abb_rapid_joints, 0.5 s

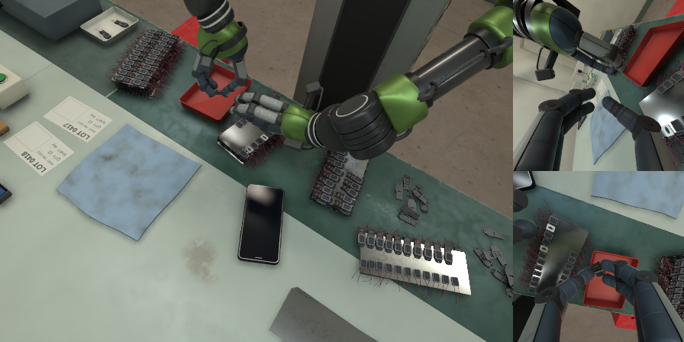R joints 5 -32 104 33 -89 56, 217 -175 102, 6 -3 -100, 38 -92 5, 9, tips 0 -15 145, 12 11 146, -12 12 145. L joints -30 -17 78 50 -58 -69, 258 -89 133, 12 -97 -19, -38 13 -92, 9, tips 0 14 146, 12 -13 147, -12 -13 147. Torso joints 818. Camera 637 151 621, -49 -25 -84, -56 82 9
T_ROB_R: MoveAbsJ [4.7,-31.6,103.5,33.4,-88.9,56.3], vmax, fine, tool0;
T_ROB_R: g_MoveTo 8.9;
T_ROB_R: Set_thumb [0.0,-14.6,145.3];
T_ROB_R: Set_index [11.5,11.0,146.0];
T_ROB_R: Set_middle [-11.5,11.8,145.1];
T_ROB_L: MoveAbsJ [-29.8,-17.3,78.0,50.1,-57.7,-68.7], vmax, fine, tool0;
T_ROB_L: g_MoveTo 9.0;
T_ROB_L: Set_thumb [0.0,13.6,145.6];
T_ROB_L: Set_index [11.5,-12.5,146.8];
T_ROB_L: Set_middle [-11.5,-12.5,146.8];
Set_torso [817.7];

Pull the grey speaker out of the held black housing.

T_ROB_R: MoveAbsJ [-18.4,-27.5,101.3,38.3,-74.9,78.1], vmax, fine, tool0;
T_ROB_R: g_MoveTo 0.0;
T_ROB_R: Set_thumb [0.0,-10.6,143.3];
T_ROB_R: Set_index [11.5,6.8,144.5];
T_ROB_R: Set_middle [-11.5,11.2,145.2];
T_ROB_L: MoveAbsJ [-24.3,-21.2,80.4,47.1,-51.7,-72.7], vmax, fine, tool0;
T_ROB_L: g_MoveTo 9.3;
T_ROB_L: Set_thumb [0.0,13.3,144.9];
T_ROB_L: Set_index [11.5,-12.3,147.1];
T_ROB_L: Set_middle [-11.5,-12.3,147.1];
